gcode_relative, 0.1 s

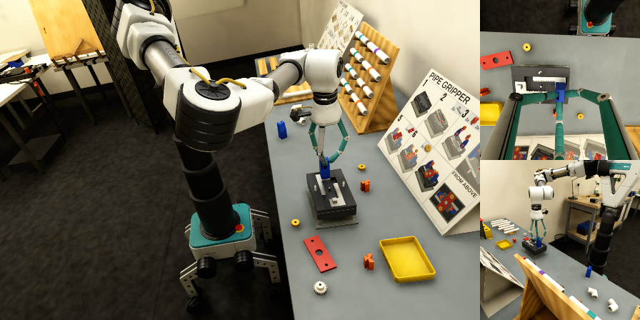R 437 -291 139, -1 3 -100, 51 86 2, 13, tips 0 -11 197, 13 10 198, -12 5 198. Base. Camera 251 -1018 740, -7 80 -59, 98 -6 -19

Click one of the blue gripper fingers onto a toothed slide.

G91 G1 X0.0 Y0.0 Z0.0 A0.0 B0.0 C0.0 S16.3
M100 (thumb) 0.0 -1.9 0.0
M100 (index) 2.1 1.7 0.3
M100 (middle) -1.1 1.5 0.2
